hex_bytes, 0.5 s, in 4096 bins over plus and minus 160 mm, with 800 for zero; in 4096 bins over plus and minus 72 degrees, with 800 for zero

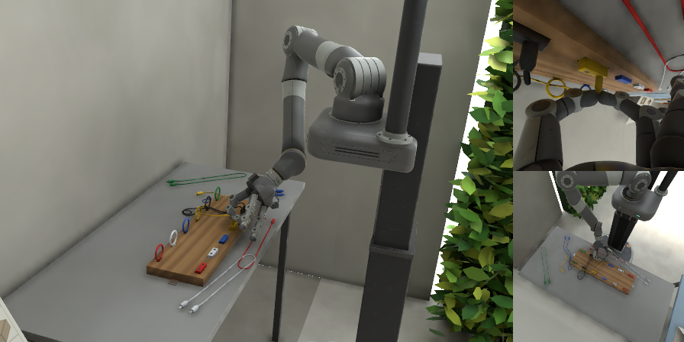R -38 778 1557, -70 61 -36, 46 0 -89, 0, tips 0 -12 159, 30 116 164, 0 8 161, -30 115 165. Base. Camera 851, 2 37 93, 100 -6 0

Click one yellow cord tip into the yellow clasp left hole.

8457FE837800800800FD780078A8108008587C180088D81D80085C7B1800800800
